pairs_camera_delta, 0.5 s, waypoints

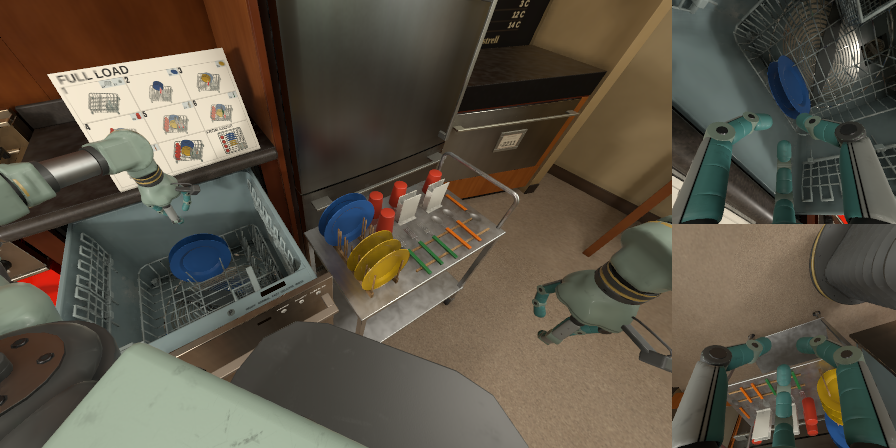R 402 188 474, 0 67 75, -94 -25 22, 34, tips 0 -25 146, 22 12 146, -21 12 147. L -456 -32 731, -10 52 85, 49 77 -41, 33, tips 0 25 147, 21 -12 146, -21 -12 147. Base. Head 20 48. Camera 919, 0 -67 -74

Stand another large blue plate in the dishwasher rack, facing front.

R: position x=+1 y=+0 z=+0 grip=+1 thumb thumb_x=+0 thumb_y=+0 thumb_z=+0 index index_x=+0 index_y=+0 index_z=+1 middle middle_x=+0 middle_y=+0 middle_z=+0 | L: position x=+194 y=-49 z=-7 rotation rx=-0.3 ry=-0.3 rz=-0.3 grip=+3 thumb thumb_x=+0 thumb_y=+1 thumb_z=+0 index index_x=+2 index_y=-1 index_z=+0 middle middle_x=-2 middle_y=-1 middle_z=+0 | base forward=+0 left=+0 turn_left=+0.0
